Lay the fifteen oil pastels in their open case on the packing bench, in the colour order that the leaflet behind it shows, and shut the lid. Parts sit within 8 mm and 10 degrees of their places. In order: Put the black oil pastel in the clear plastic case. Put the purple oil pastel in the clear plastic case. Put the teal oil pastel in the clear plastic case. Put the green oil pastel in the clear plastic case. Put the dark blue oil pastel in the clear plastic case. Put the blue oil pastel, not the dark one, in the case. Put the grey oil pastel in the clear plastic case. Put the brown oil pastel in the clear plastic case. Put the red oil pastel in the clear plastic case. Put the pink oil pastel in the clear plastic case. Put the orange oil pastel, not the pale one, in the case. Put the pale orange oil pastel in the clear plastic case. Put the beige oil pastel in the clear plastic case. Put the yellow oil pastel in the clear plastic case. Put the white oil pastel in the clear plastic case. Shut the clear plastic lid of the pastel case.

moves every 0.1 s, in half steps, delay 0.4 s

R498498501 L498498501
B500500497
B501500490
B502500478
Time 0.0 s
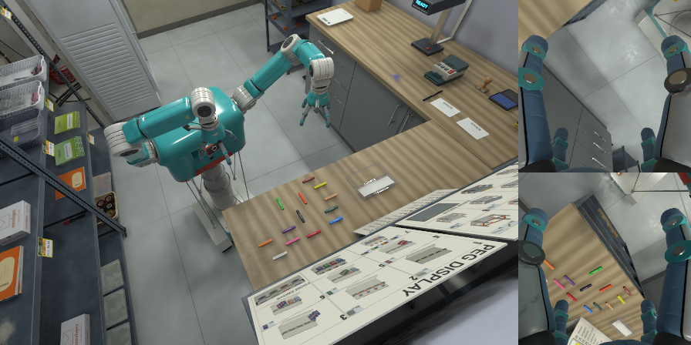C556 R449680398500600500581500558126t500427623i572500623m500572623r428500623e381649386 L542695448500600501419500442126t500573623i573500623m500427623r427500623e524662515

B503499467
L497496500 B504498458
R499498498 B505497450
R499498498 L500498497 B506496442
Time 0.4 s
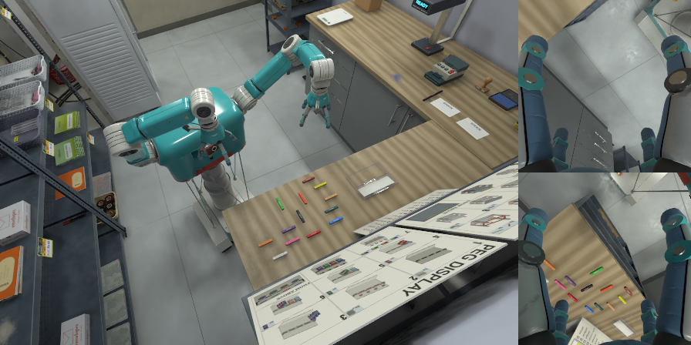C556 R448680397500600500583500556126t500427623i572500623m500572623r428500623e379649387 L542695444500600501417500444126t500573623i573500623m500427623r427500623e526663511

B506494436
L499498498 B507492434
B507490433
B508488432
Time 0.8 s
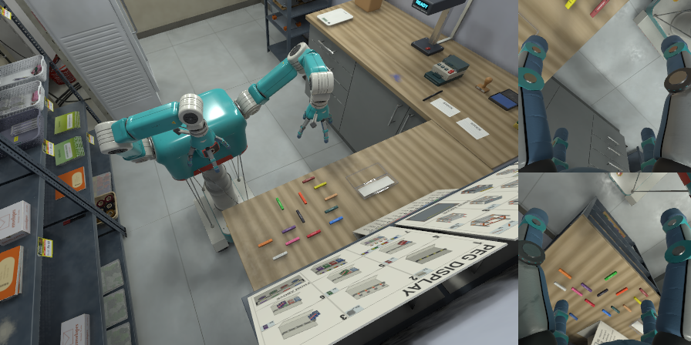C556 R436680389500600500591500540126t500427623i572500623m500572623r428500623e369649390 L537695419500600501408500460126t500573623i573500623m500427623r427500623e533662491

B508485429
B508483429
R498498501 B508480431
B509478434
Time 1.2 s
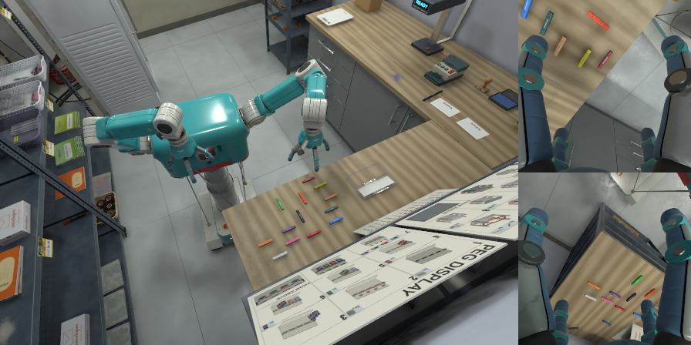C556 R422680382500600500598500522126t500427623i572500623m500572623r428500623e355649398 L527695391500600501402500479126t500573623i573500623m500427623r427500623e537662459

B510476439
B510473447
B509472456
B509470468
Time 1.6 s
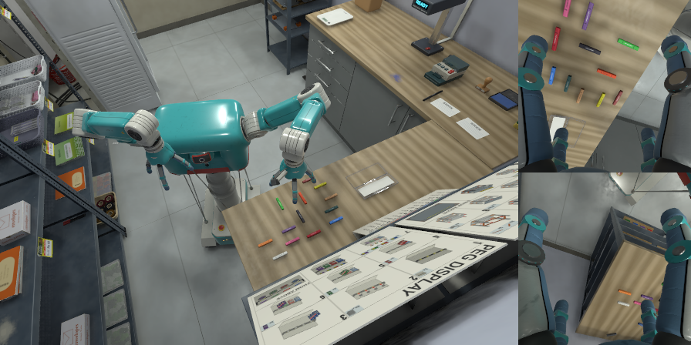C556 R402680378500600499600500495126t500427623i572500623m500572623r428500623e342649409 L505695359500600501400500505126t500573623i573500623m500427623r427500623e534662425

B508468476
L500498503 B507466486
B505465493
B503465501
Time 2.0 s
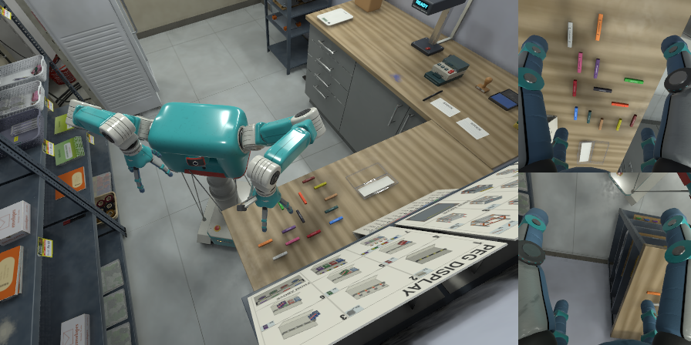C556 R389680377500600499598500479126t500427623i572500623m500572623r428500623e334649419 L488695341500600501402500521126t500573623i573500623m500427623r427500623e526662399

hold
L503496503
hold
hold
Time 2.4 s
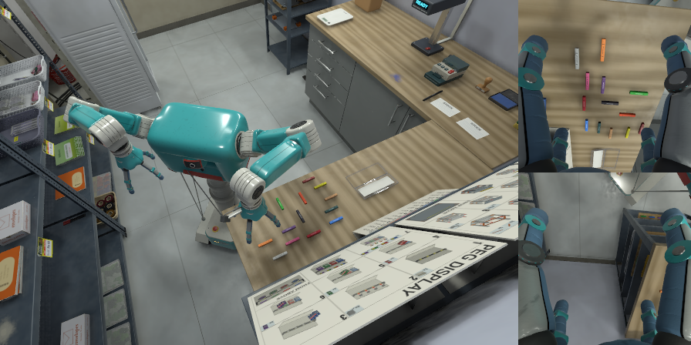C556 R385680376500600500597500474126t500427623i572500623m500572623r428500623e332649421 L483695336500600501403500526126t500573623i573500623m500427623r427500623e523662392

hold
hold
B500500500
R500492503e494504489 L500492503e503504495
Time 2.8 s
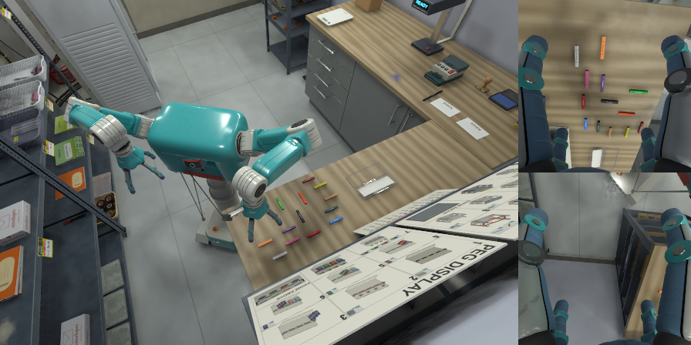C556 R386680376500600499597500475126t500427623i572500623m500572623r428500623e333649420 L484695336500600501403500525126t500573623i573500623m500427623r427500623e524662392

R501480504e488506476 L501480504e508504488
R501470504e489502470 L503470503e511496485
R501462502e491492471 L501462502e510486487
R501452502e497484474 L500452503e505478488
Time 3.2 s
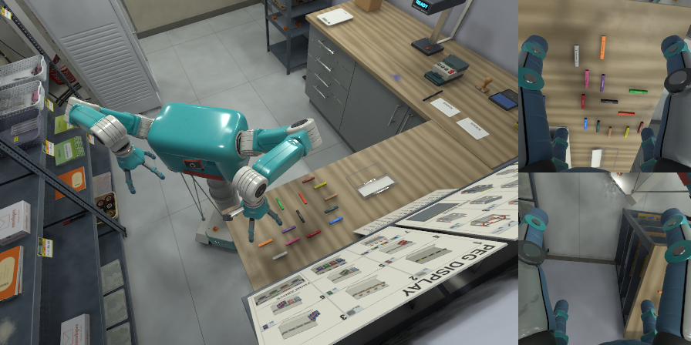C556 R386680376500600500597500475126t500427623i572500623m500572623r428500623e332649420 L484695337500600501403500526126t500573623i573500623m500427623r427500623e524663392

R500444503e502480477 L500444503e501472486
R500446503498500501500e503478482 L500446500e500470490
R500454500e503476487 L500454500e501470492
R500456500e502474490 L500456503e502470493
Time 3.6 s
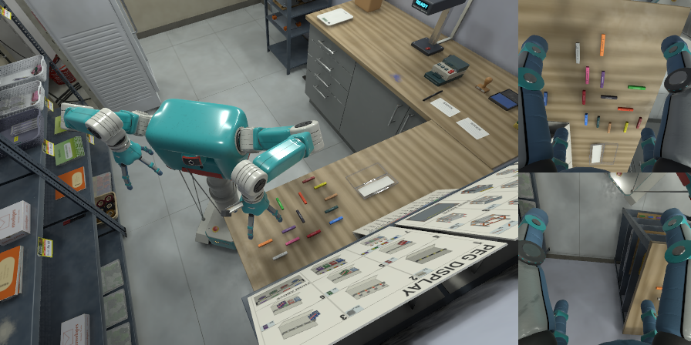C556 R386672376500600499597500475126t500427623i572500623m500572623r428500623e331647414 L484687337500600500403500525126t500573623i573500623m500427623r427500623e525660389

R500456503e501472492 L500456503e501470494
R500460503e499470493 L501458502e502468496
R501458502e502466496 L500458500e502468496
R501456502e502462499 L498456501e501468494
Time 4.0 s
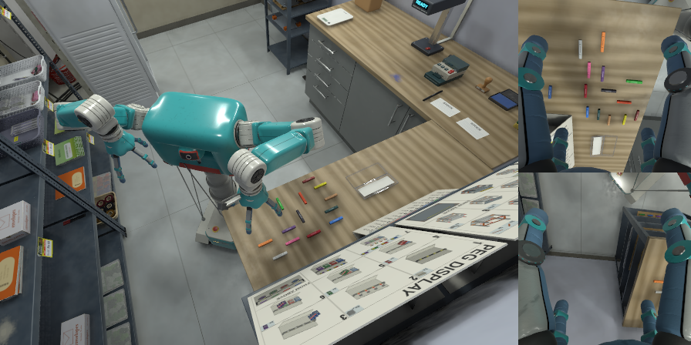C556 R386661376500600499597500475126t500427623i572500623m500572623r428500623e332642411 L484676337500600500403500525126t500573623i573500623m500427623r427500623e525653387

R501454502e501460502 L500456503e502468493
R500456503e501458502 L501458502e502468493
R500456503e501458502 L501456502e501468494
R500456500e501458502 L500456500e501466494
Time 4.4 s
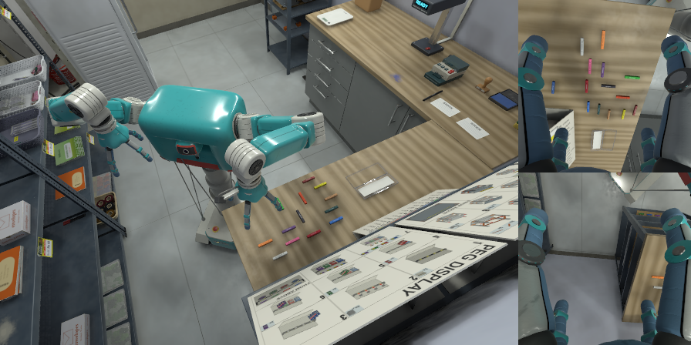C556 R386652376500600499597500475126t500427623i572500623m500572623r428500623e332635410 L484667337500600500403500525126t500573623i573500623m500427623r427500623e525646386

R500458500e500460500 L498456501e500464497
R501458502e500460500 L500456503e500460500
R500456503e501458502 L501456502e500460500
R500456503e500458503 L501458502e500460500
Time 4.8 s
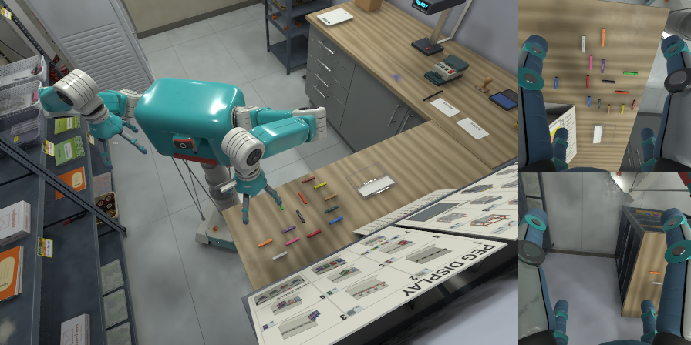C556 R386643376500600499597500475126t500427623i572500623m500572623r428500623e332625410 L484658336501600500403500525126t500573623i573500623m500427623r427500623e525639384

R501464502e497462500 L501464502e503462500
R500474500502500499500e493470498 L498476501e504468502
L500486500
L501494502
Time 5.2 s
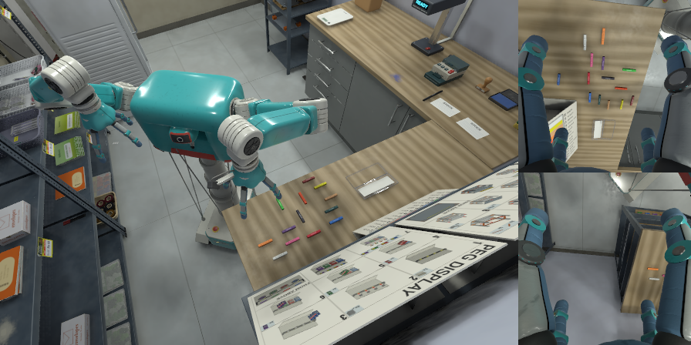C556 R386634376500600499597500475126t500427623i572500623m500572623r428500623e332616410 L484649336501600500403500525126t500573623i573500623m500427623r427500623e525630384

hold
hold
hold
hold
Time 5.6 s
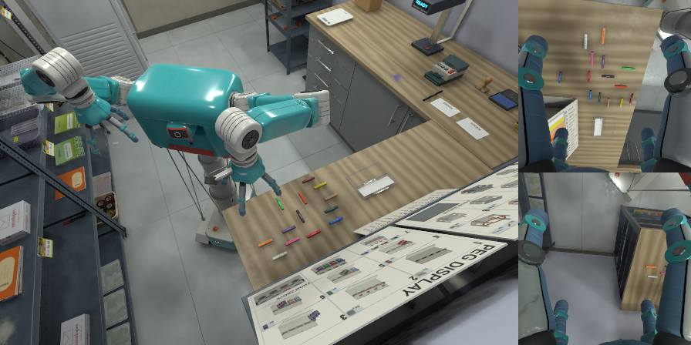C556 R385632375500600500597500475126t500427623i572500623m500572623r428500623e331613410 L484647336501600501403500525126t500573623i573500623m500427623r427500623e526626384

Li505500498r495500498
R501496502 Li512500494r488500494
Li516500491r484500491
hold
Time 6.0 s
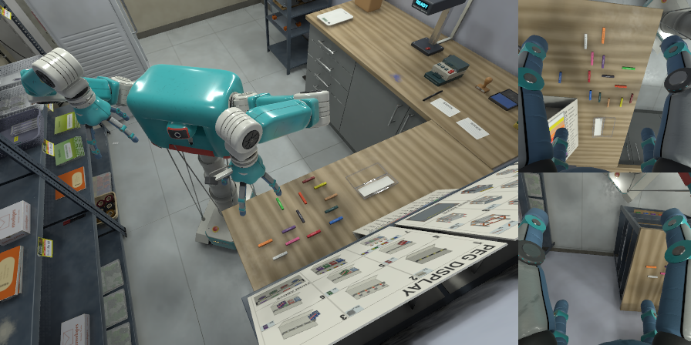C556 R385631376500600500597500475126t500427623i572500623m500572623r428500623e332613410 L484646336501600500403500525126t500573623i573500623m500427623r427500623e526626384

Li511500492r489500492
Li510500492r490500492
hold
hold
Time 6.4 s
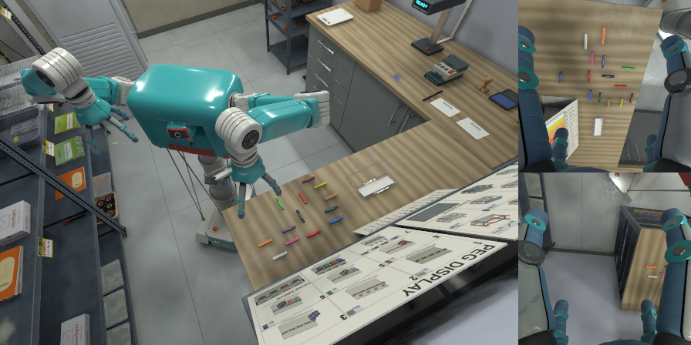C556 R386631375500600500597500475126t500427623i572500623m500572623r428500623e332613410 L484646336501600500403500525126t500573623i587500616m500427623r413500616e526626384

hold
L500500503
L501504502501498502500
L500508500
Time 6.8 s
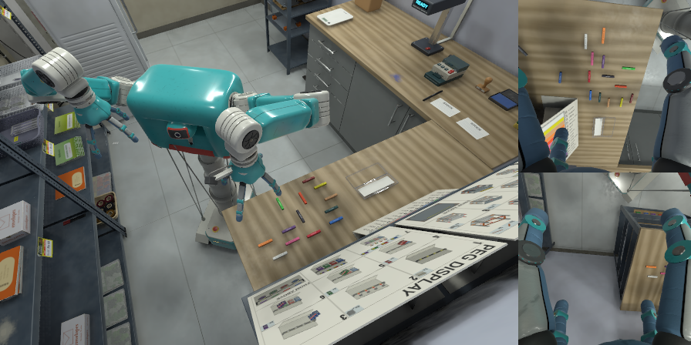C556 R386631375500600500597500475126t500427623i572500623m500572623r428500623e332613410 L484646336501600500403500525126t500573623i596500609m500427623r404500609e526626384

L500512497502496499500
L499518496502494499500e504516489
L496524495503494500500e504522486
R501498502 L498530494503492500500e505524488
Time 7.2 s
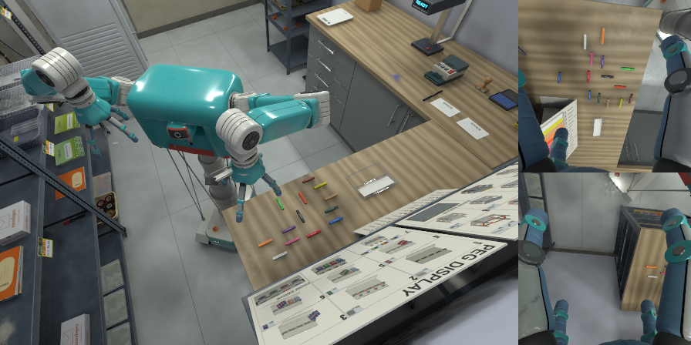C556 R386631375500600500597500475126t500427623i572500623m500572623r428500623e332613410 L483648336500600501403500525126t500573623i596500608m500427623r404500608e526627384

L498534494503490500500e507526489
L498538494503490500500e507528489
L501542494503488500500e510532490
L502546496503486500500e510534490
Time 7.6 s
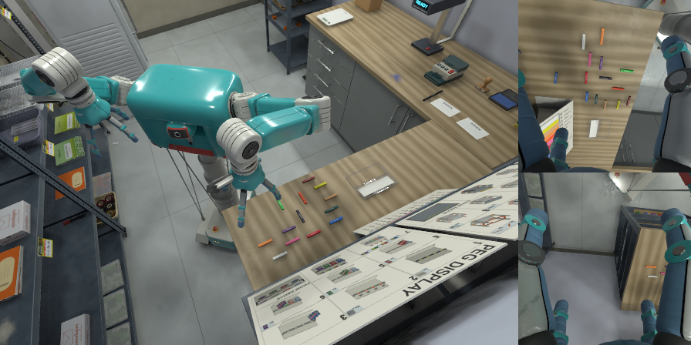C556 R386631375500600500597500475126t500427623i572500623m500572623r428500623e332612410 L483653335501600503402500520126t500573623i596500608m500427623r404500608e527630382

L503550497503484500500e511536491
L502552499503484500500e514544491
L503552500504484502500e515546493
L507558502504482502500e516544497
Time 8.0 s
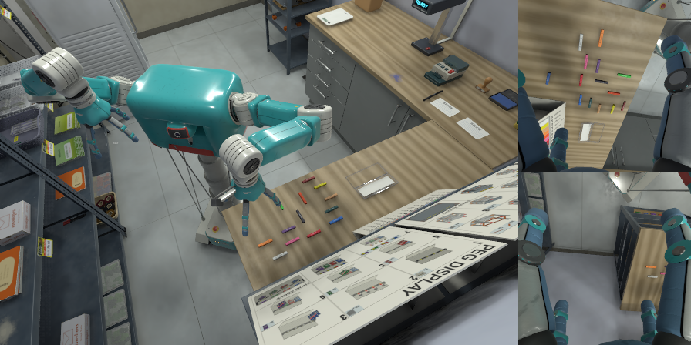C556 R386631375500600500597500475126t500427623i572500623m500572623r428500623e332612410 L483663333500600505401500511126t500573623i596500608m500427623r404500608e528637379

L508558504503478500500e517544502
L509558505501476502500e519546505
L512558508503476503500e521550506
L516556510501476502500e522550511
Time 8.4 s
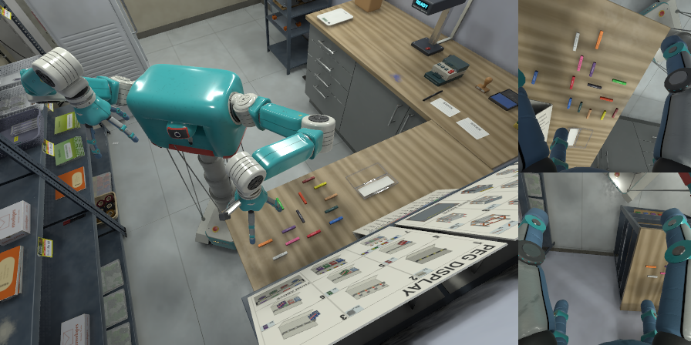C556 R386631375500600500597500475126t500427623i572500623m500572623r428500623e332612410 L483675333499600508400499498126t500573623i596500608m500427623r404500608e531646378

L519556513503474500500e523548515
L520554518503474500500e524546519
L520552518501472502500e523544522
L524550519500472500500e524542527
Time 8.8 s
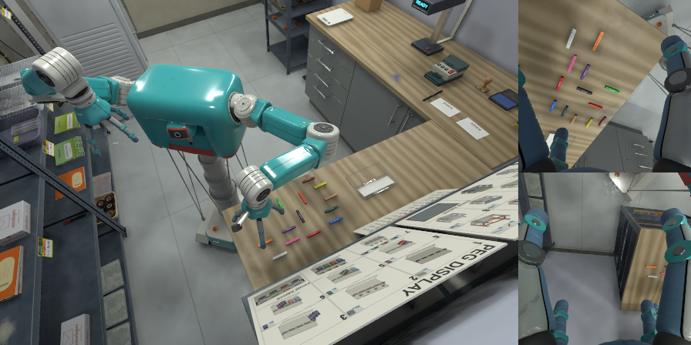C556 R386631375500600500597500475126t500427623i572500623m500572623r428500623e332613410 L486688334496600509402498480126t500573623i596500608m500427623r404500608e536657379

Re500500500 L525548521500472500500e524540529
Re498500501 L526544522500470500500e523536531
L526540522502470499500e521532532
L528538524500472497500e522528536
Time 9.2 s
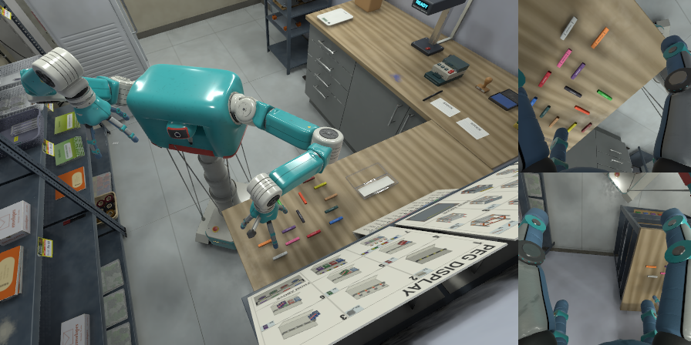C556 R386631375500600500597500475126t500427623i572500623m500572623r428500623e332613410 L490700338494599509408498460126t500573623i596500608m500427623r404500608e541666384

L526534525497472497500e520526538
L527530527497472497500e522520539
Re502506499 L529528526500474497500e518518537
L529522526500474497500e515514534
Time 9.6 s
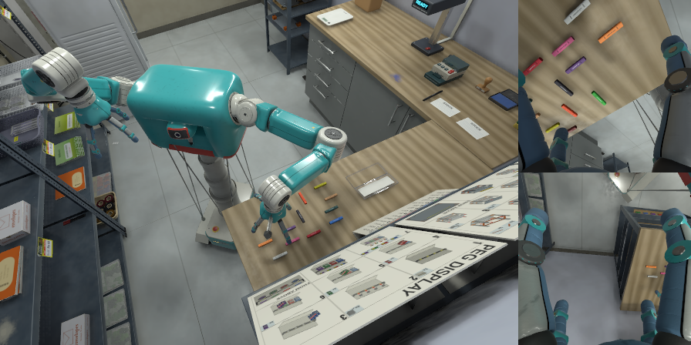C556 R386631375500600500597500475126t500427623i572500623m500572623r428500623e332613410 L497711343493600507421499439126t500573623i596500608m500427623r404500608e546673392

L526518522499476496500e515506534
L525520524498478494500e513508531
L523514522496480495500e512510534
L522510521497480497500
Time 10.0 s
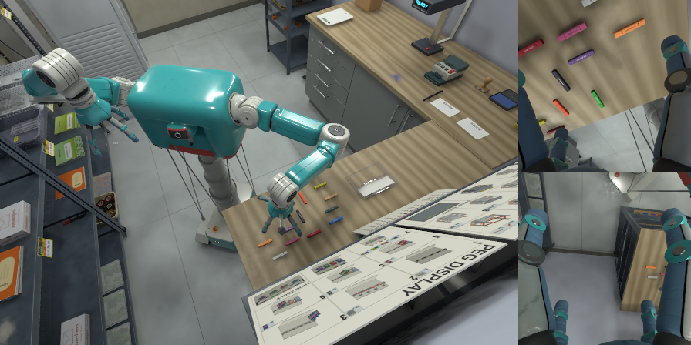C556 R386631375500600500597500475126t500427623i572500623m500572623r428500623e332612410 L502716347494600505433499426126t500573623i596500608m500427623r404500608e550677400

L519508520499482496500
L517508517499486496500
L516506516497488497500
L513504513499488498500
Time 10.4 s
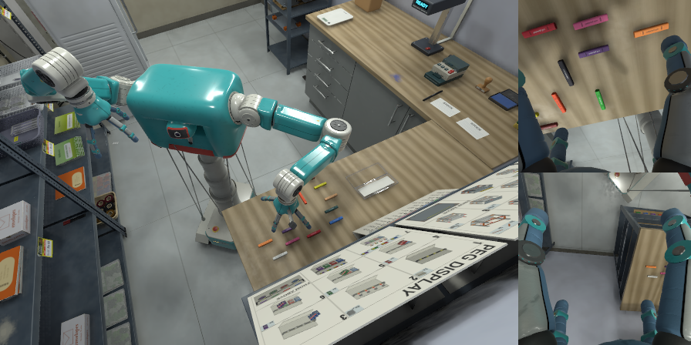C556 R386631376500600500597500475126t500427623i572500623m500572623r428500623e331612410 L507720352496600502445500416126t500573623i596500608m500427623r404500608e553679407

L512502511500490497500
L508500509500494497500
L505498506499496498500
L503498503
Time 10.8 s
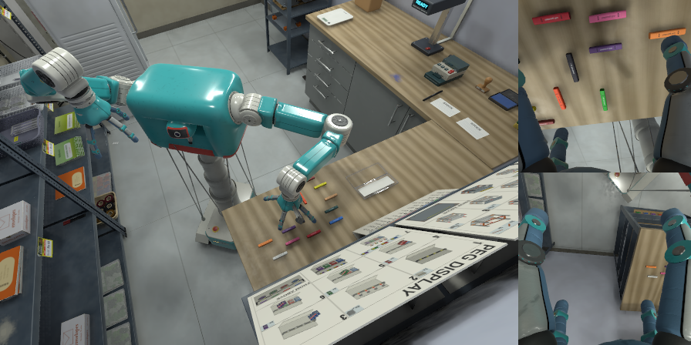C556 R386631376500600500597500475126t500427623i572500623m500572623r428500623e331612410 L510722355499600500454500411126t500573623i596500608m500427623r404500608e555679412

hold
hold
hold
hold
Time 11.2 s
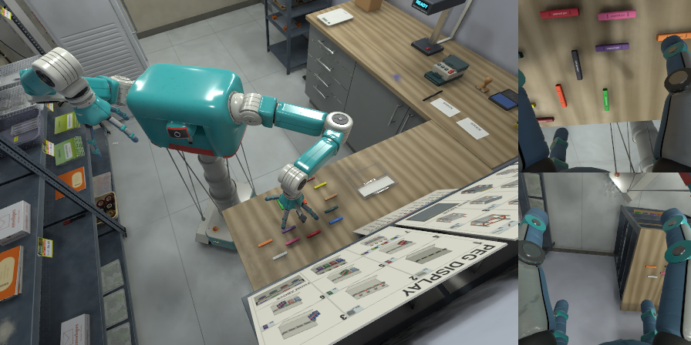C556 R386631376500600500597500475126t500427623i572500623m500572623r428500623e331612410 L511722356500600500457500410126t500573623i596500608m500427623r404500608e555679413

hold
L500496503
hold
hold
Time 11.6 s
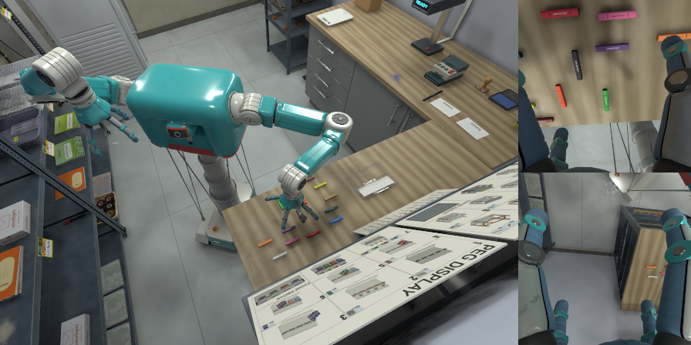C556 R386631376500600500597500475126t500427623i572500623m500572623r428500623e331612410 L511722356500600500457500410126t500573623i596500608m500427623r404500608e555679413

L503500503500496500500t500498500m500502500
L505504503500492500500t500490500m500510500
L508510506500486500500t500488500m500512500
L510516510500480500500t500489500m500511500
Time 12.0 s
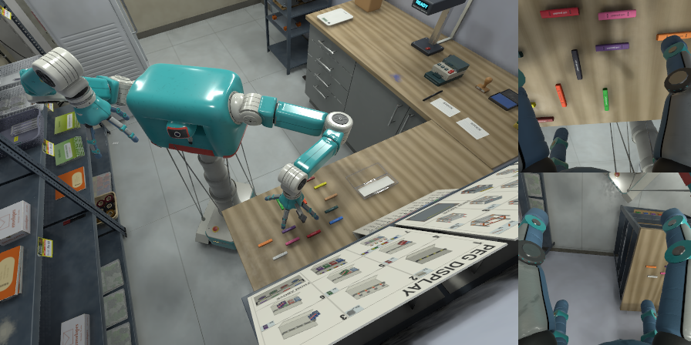C556 R386631376500600500597500475126t500427623i572500623m500572623r428500623e331612410 L511722356500600500457500410126t500573623i596500608m500427623r404500608e555679413

L513520510500476500500t500492500m500511500
L513522510500472500500t500494500m500511500
L513522510500472500500t500495500m500511500
L513522510500472500500t500495500m500511500
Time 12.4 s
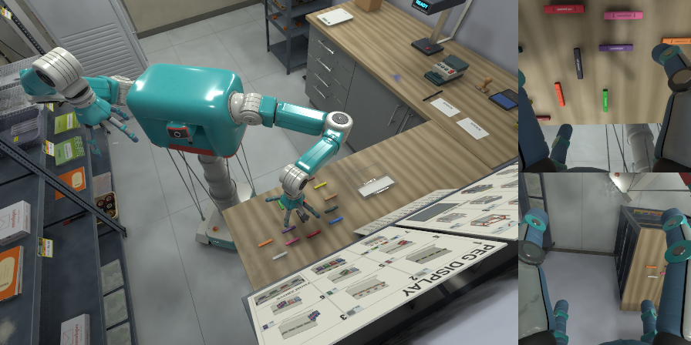C556 R386631376500600500597500475126t500427623i572500623m500572623r428500623e331612410 L513724357500600500466500406108t500561623i596500608m500439623r404500608e556680415

L515522511500472500500t500494500m500510500
L513522510499472498500t500493500m500504500
L512522511500472500500t500492500m500504500
L513522510502472499500t500492500
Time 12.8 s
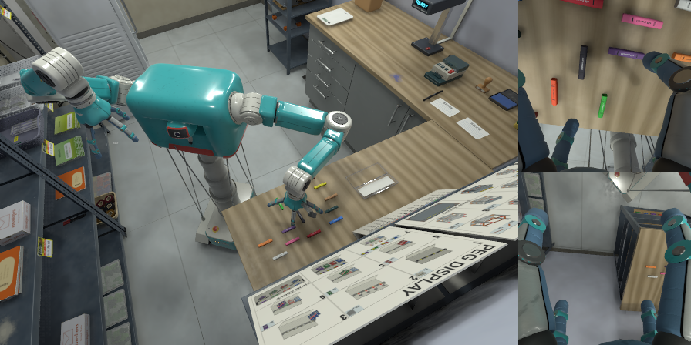C556 R386631376500600500597500475126t500427623i572500623m500572623r428500623e331612410 L516730359500600500489500401086t500553624i596500608m500453623r404500608e556683419

L515522511502472499500t500501500i499500501m500506499r500500501
L515522511500472500500t500491499i497500503m500520496r503500503
L513522510500472500500t500497499i500500501m500504499r501500501
L513520510500472500500t500486497i497500502m500512497r502500502
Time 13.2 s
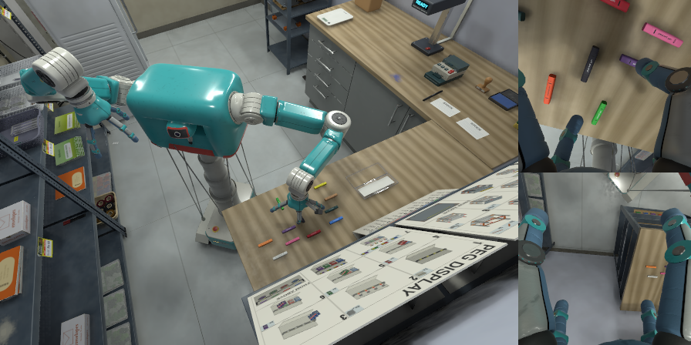C556 R386631376500600500597500475126t500427623i572500623m500572623r428500623e331612410 L519736361500600500510500401073t500544624i596500608m500458623r404500608e556687423

L512520511500474500500t500501500i501500499m500490502r498500498
L510518510499478498500i502500498
L508512506500484500500i503500497m500490502
L505506503500490500500i503500497
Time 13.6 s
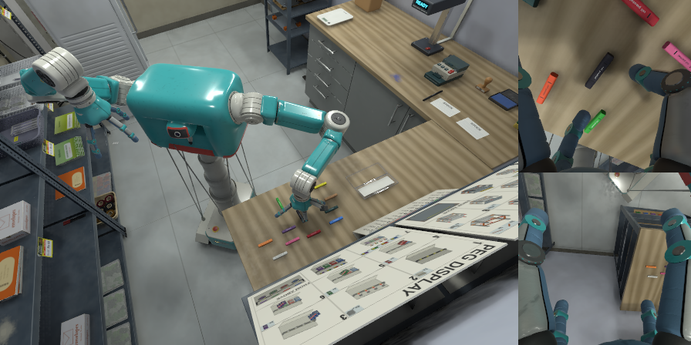C556 R386631376500600500597500475126t500427623i572500623m500572623r428500623e331612410 L521740363500600500529500404057t500538622i595500610m500468622r406500610e556690427

Li503500497
L500500503500498500500i502500498
L500498503
hold
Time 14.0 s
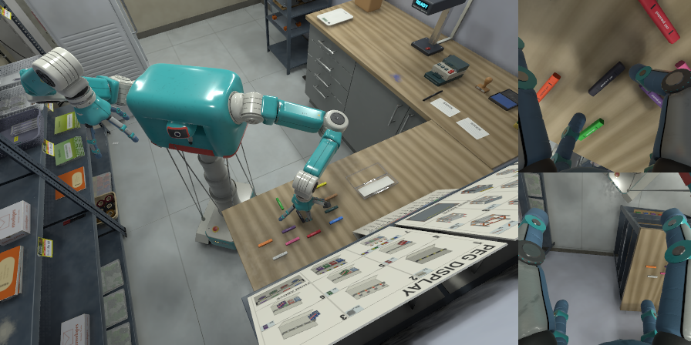C556 R386631376500600500597500475126t500427623i572500623m500572623r428500623e331612410 L523743364500600500541500409067t500540623i593500611m500460623r405500610e556692429

L500498500i502500498
L497504500i502500498
L497510500500502500500i504500496
L496518501
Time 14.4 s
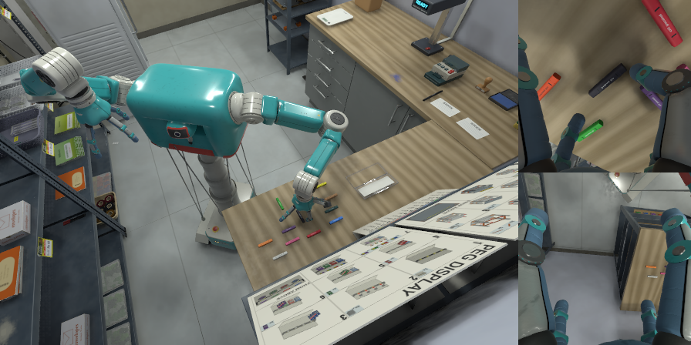C556 R386631376500600500597500475126t500427623i572500623m500572623r428500623e331612410 L523744365500600500542500409068t500541623i592500612m500460623r405500610e556692429

L496526501
L497532500
L500534500t500496500m500504500
L500524500t500495500m500505500
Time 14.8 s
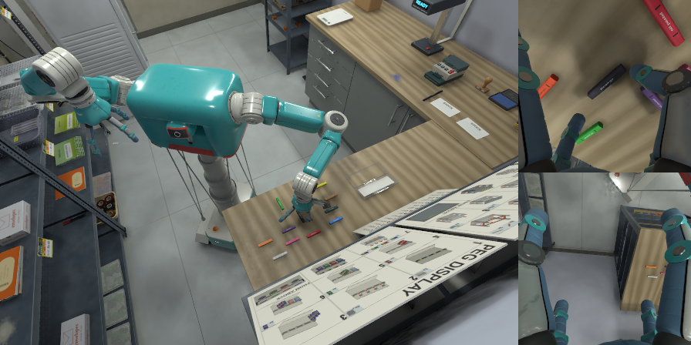C556 R386631376500600500597500475126t500427623i572500623m500572623r428500623e331612410 L523746364500600500541500409068t500541623i592500612m500460623r405500610e556693429

L500512503t500495500m500505500
Lt500498500m500502500
Lt500496499i503500497m500507498r499500499
L500498500t500493499i501500500m500510498r502500502
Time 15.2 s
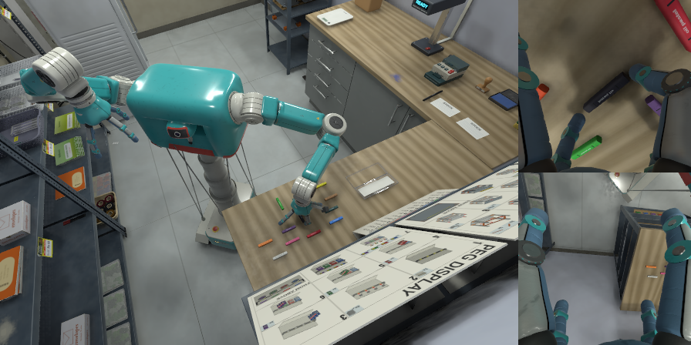C556 R386631376500600500597500475126t500427623i572500623m500572623r428500623e331612410 L522753364500600500541500409063t500538623i592500612m500462623r405500610e555696429

Li498500501r504500504
L500494500i497500502r505500504
L501482502i495500504r505500504
L505470503i494500504r504500503
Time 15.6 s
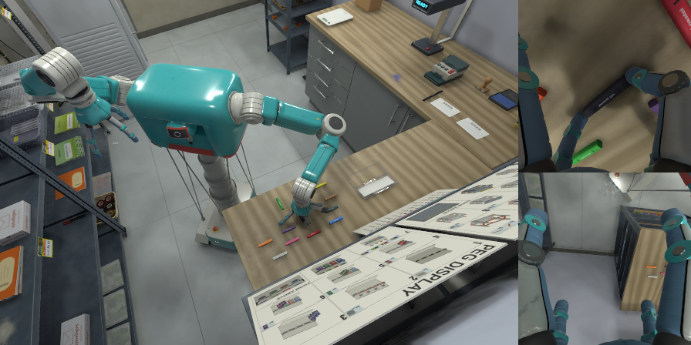C556 R386631376500600500597500475126t500427623i572500623m500572623r428500623e331612410 L522754364500600500541500409057t500535623i592500612m500465623r406500611e555696429

L520462512499502498500
L539458525
L567460541i497500502r501500501
L587466553497500500500i496500502r501500501e503488583
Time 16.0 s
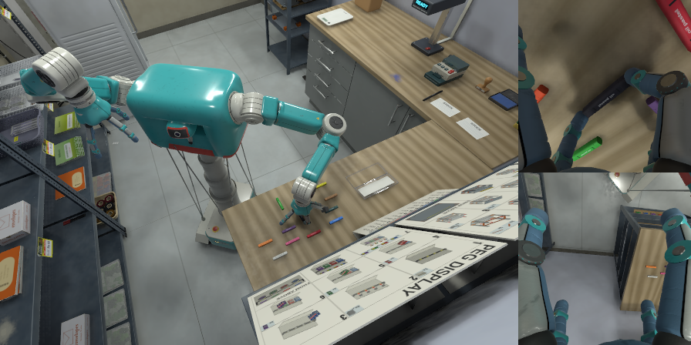C556 R386631376500600500597500475126t500427623i572500623m500572623r428500623e331612410 L523751364500600500541500409056t500535623i588500616m500465623r411500615e555695429

L601476560
L605486561
L605492561499500498500
L603496563
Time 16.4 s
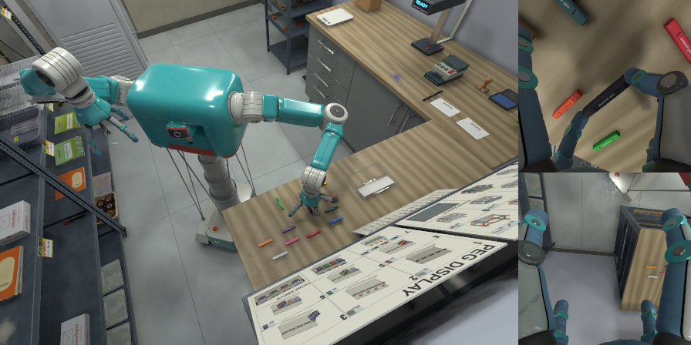C556 R386631376500600500597500475126t500427623i572500623m500572623r428500623e332613410 L536743372500600499540499408056t500535623i583500619m500465623r413500616e557690442

L605498561497498497500
L605500561e482518544
L605500561499500498500e483522532
L602500561e489506522
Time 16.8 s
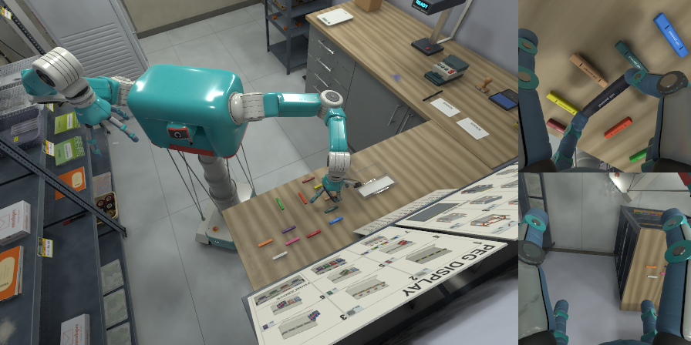C556 R386631376500600500597500475126t500427623i572500623m500572623r428500623e332613410 L559741385500600497540498408056t500535623i580500620m500465623r414500617e554689459

L602502561499500498500
L604506560497500497500
L604508560
L604508560497500497500
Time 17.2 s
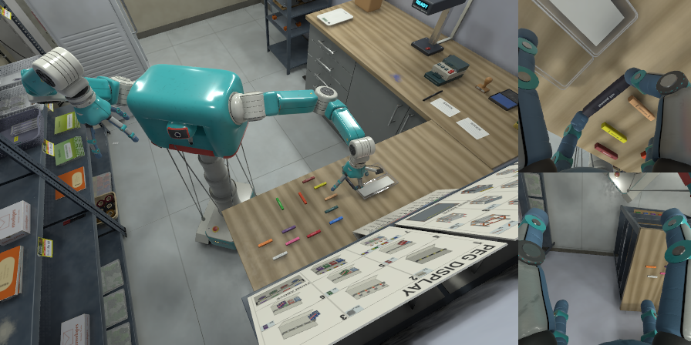C556 R386631376500600500597500475126t500427623i572500623m500572623r428500623e332613410 L581741398501600496541496409056t500535623i580500620m500465623r414500617e551691466

L595508556
L583510551
L563506536
L539504522
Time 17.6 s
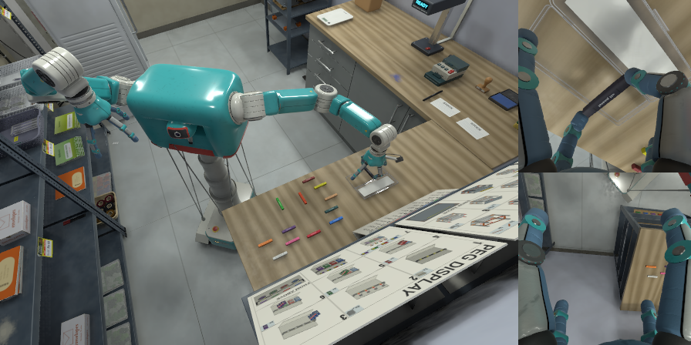C556 R386631376500600500597500475126t500427623i572500623m500572623r428500623e332613410 L607744412502600494541494409056t500535623i580500620m500465623r414500617e552689465

L518502509
L504498502499500498500
hold
hold
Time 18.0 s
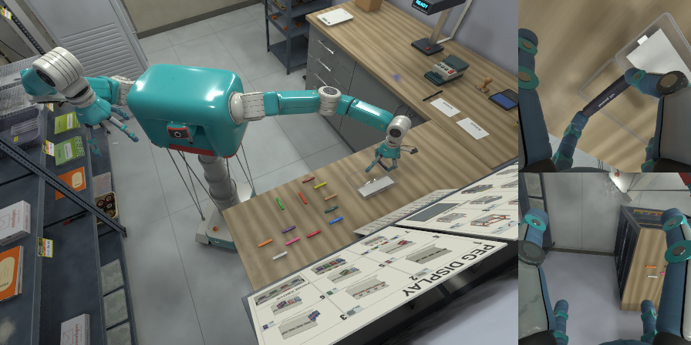C556 R386631376500600500597500475126t500427623i572500623m500572623r428500623e331613410 L618745419502600494541494409056t500535623i580500620m500465623r414500617e555687459

L497512500
L493526498
L494528499
L498520501
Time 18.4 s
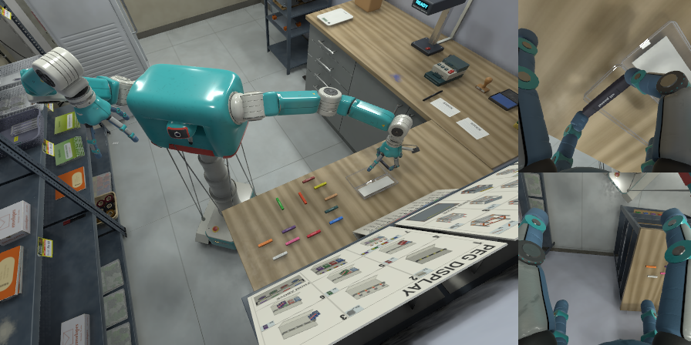C556 R386631376500600500597500475126t500427623i572500623m500572623r428500623e332612410 L619745419503600493541493409056t500535623i580500620m500465623r414500617e555687459

L500510503
L499504506503500500500
L501502504507500502500
L501502502509500505500t500495499i499500500m500506499
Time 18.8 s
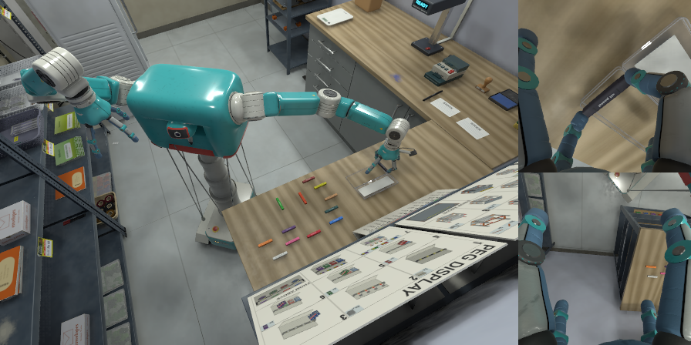C556 R386631376500600500597500475126t500427623i572500623m500572623r428500623e332613410 L618751419503600493541493409056t500535623i580500620m500465623r414500617e554690459

L502500499507500505500t500498500m500502500
Lt500501500i501500500m500499500
L500498500t500502500i501500500m500498500
Lt500504500m500497500
